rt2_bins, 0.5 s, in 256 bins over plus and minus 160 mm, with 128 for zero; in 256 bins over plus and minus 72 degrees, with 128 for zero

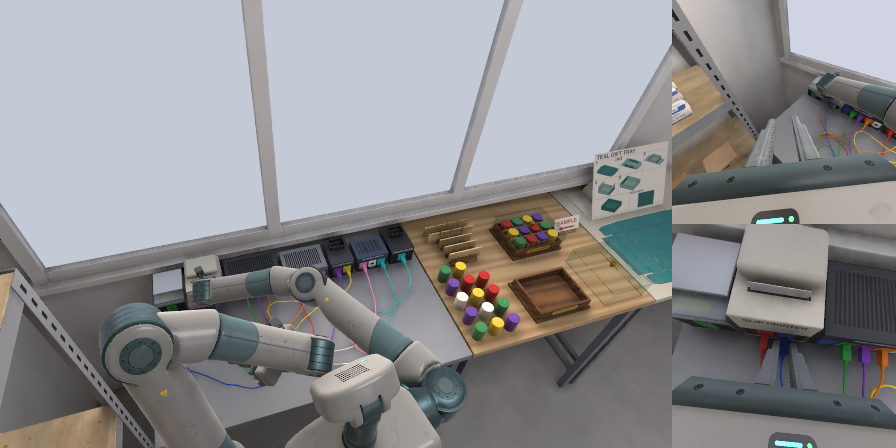R 786 142 48, 46 -9 -88, -19 -98 0, 17. L 364 156 403, 64 50 -57, 62 -79 1, 30. Base. Camera -182 212 1348, 61 -35 -71, -47 -88 3

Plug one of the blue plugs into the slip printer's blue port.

0 135 127 128 129 128 128 255 128 128 128 128 128 128 196 128 128 128
